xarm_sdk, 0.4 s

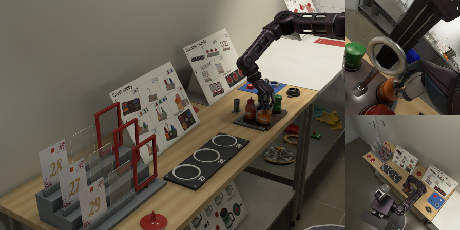R 408 -77 100, 0 0 -100, -94 35 0, 22, tips 13 22 104, 20 56 105, 5 57 105, -8 34 54, -18 33 49. Base. Camera 296 1788 926, 25 -87 -43, -96 -26 -2
arm.set_servo_cartesian([408.2, -77.4, 99.6, -180.0, 0.1, -110.4])
arm.set_gripper_position(230)
arm.move_thumb(13.0, 21.9, 104.0)
arm.move_index(20.1, 55.9, 105.0)
arm.move_middle(5.2, 56.8, 105.2)
arm.move_ring(-8.5, 34.3, 54.0)
arm.move_little(-18.3, 33.4, 48.6)
base.move(0.0, 0.0, 0.0)

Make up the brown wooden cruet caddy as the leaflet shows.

arm.set_servo_cartesian([403.2, -77.1, 128.2, -180.0, 0.1, -110.4])
arm.set_gripper_position(223)
arm.move_thumb(12.9, 22.9, 104.1)
arm.move_index(20.1, 56.0, 105.0)
arm.move_middle(5.3, 57.2, 105.0)
arm.move_ring(-8.2, 34.7, 54.8)
arm.move_little(-18.1, 33.1, 50.3)
base.move(-0.2, -0.1, 0.0)
